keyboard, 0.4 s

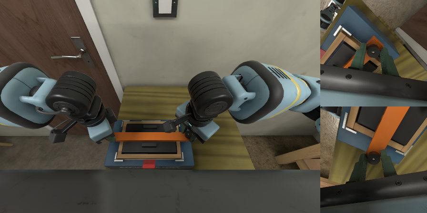R 98 390 160, 0 100 0, -62 0 79, 29. L -172 389 160, 1 100 0, -51 0 86, 30. Base. Head 0 54. Camera 515, 0 81 58, 100 0 0

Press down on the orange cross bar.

R> r3 z13 L> r2 z12
